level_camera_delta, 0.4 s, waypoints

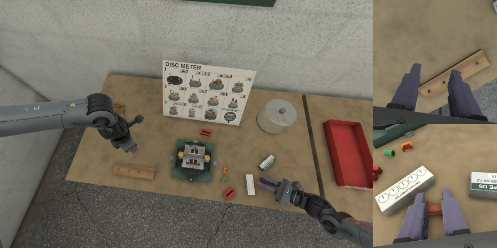R 353 815 69, -71 51 49, 57 0 82, 23. L -235 691 206, 0 100 0, 60 0 -80, 40. Base. Head 7 66. Camera 836, 0 91 41, 100 0 0

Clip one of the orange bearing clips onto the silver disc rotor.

R453451483490468478491 L500500500 B500500500
